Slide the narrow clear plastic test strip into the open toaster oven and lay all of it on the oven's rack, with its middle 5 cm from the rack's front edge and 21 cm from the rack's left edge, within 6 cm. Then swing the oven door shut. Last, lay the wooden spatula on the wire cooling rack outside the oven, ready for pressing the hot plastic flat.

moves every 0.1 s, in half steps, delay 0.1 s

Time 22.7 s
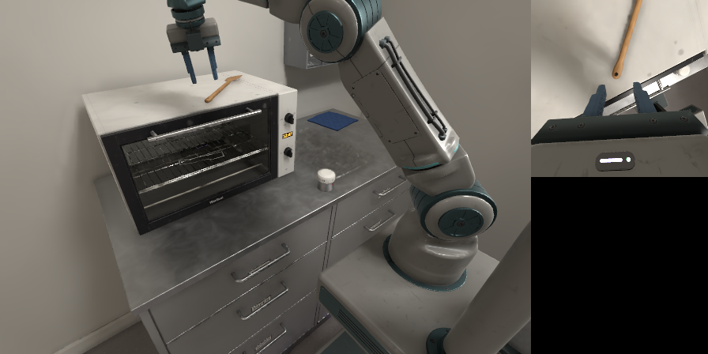C535 R461544426505598520598491518044e528510365

R531500546488544512500
R523500534490534509500
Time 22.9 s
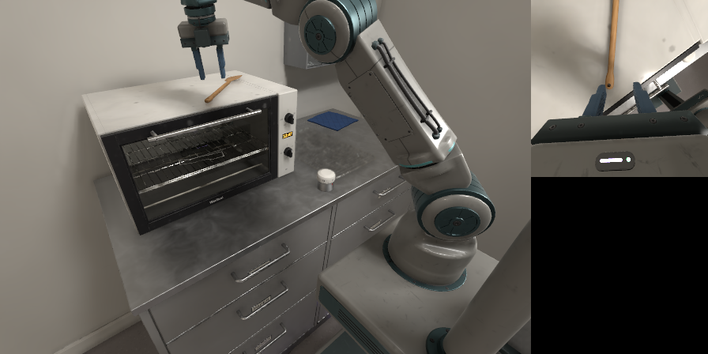C535 R465544432503599513600497498044e528511370

R511500518
R505500507498506502500
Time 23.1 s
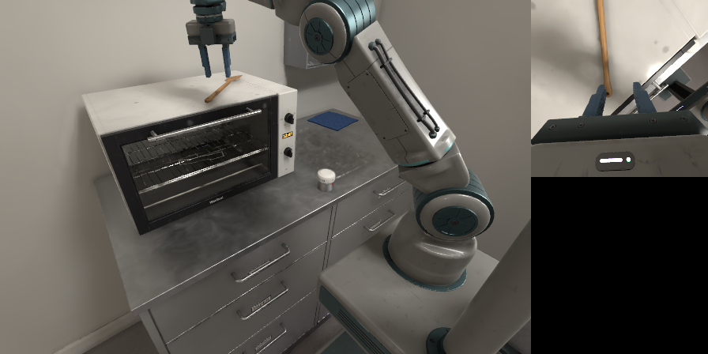C535 R467544435502600509599500486044e529512373

hold
hold
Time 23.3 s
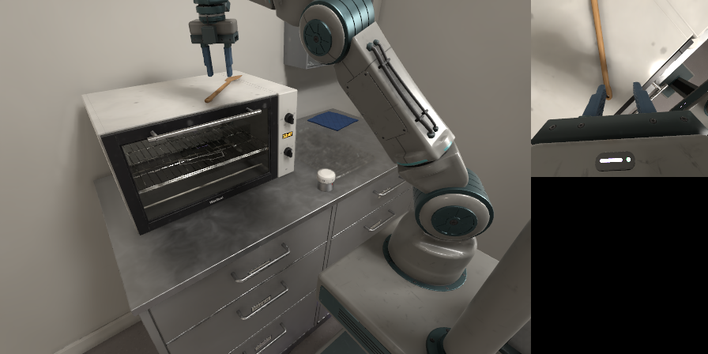C535 R468544436501600508599500483044e529512374

hold
R488518508500500500497
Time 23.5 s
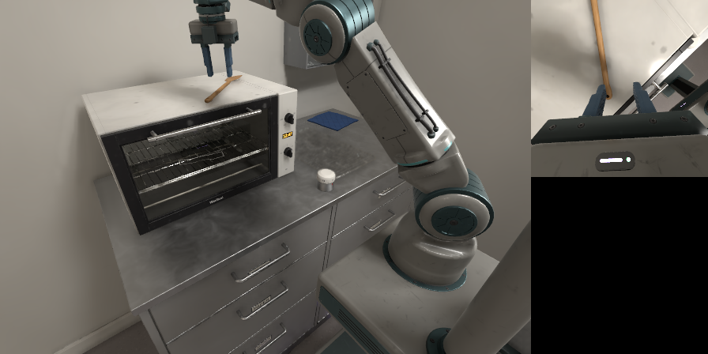C535 R468544436501600508599500483044e529512374

R477536514500502500494
R473550518
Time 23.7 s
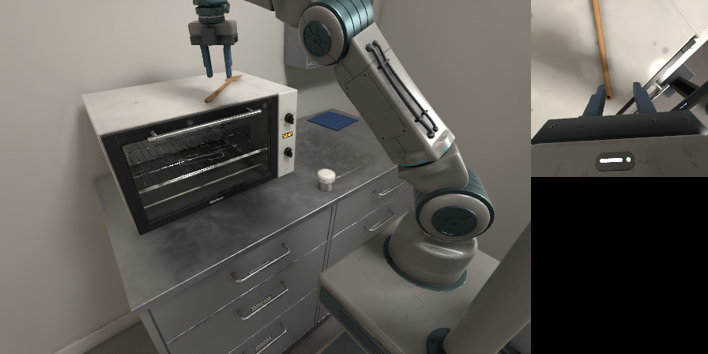C535 R467546437501600508599500483038e528512375

R475546516500500500497
R484538509
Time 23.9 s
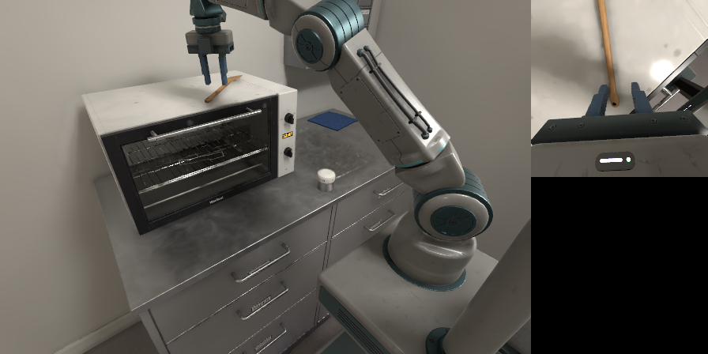C535 R464552439502600508598500482035e526515376

R488532508502500500497
R493530505
